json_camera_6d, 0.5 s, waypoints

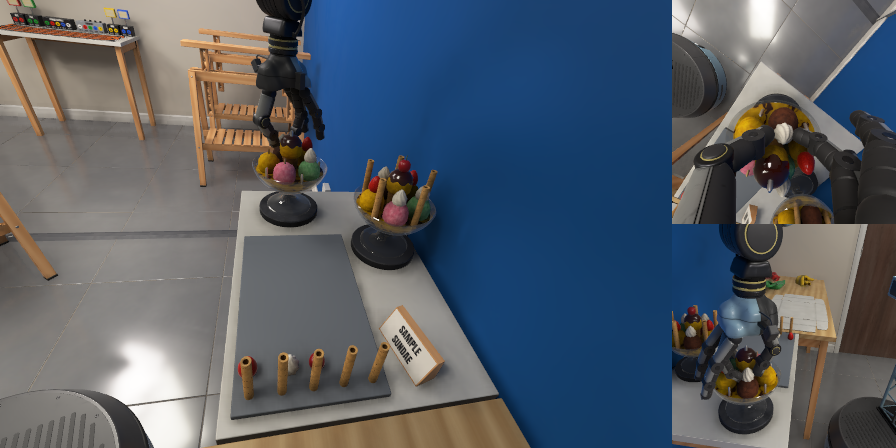R -128 -212 734, -11 80 60, 70 -37 62, 23, tips 0 -25 176, 30 95 176, 0 22 178, -30 96 175. Camera 462, 12 -80 -59
{"arm": {"position": [-0.128, -0.212, 0.734], "rotation": [-0.710, -0.481, 0.515, 0.696, -0.367, 0.617], "gripper": 0.023, "thumb": [0.000, -0.025, 0.176], "index": [0.030, 0.095, 0.176], "middle": [0.000, 0.022, 0.178], "ring": [-0.030, 0.096, 0.175]}}

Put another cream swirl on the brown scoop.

{"arm": {"position": [-0.127, -0.223, 0.725], "rotation": [-0.710, -0.481, 0.515, 0.696, -0.367, 0.617], "gripper": 0.035, "thumb": [0.000, -0.033, 0.176], "index": [0.030, 0.103, 0.172], "middle": [0.000, 0.030, 0.178], "ring": [-0.030, 0.104, 0.171]}}
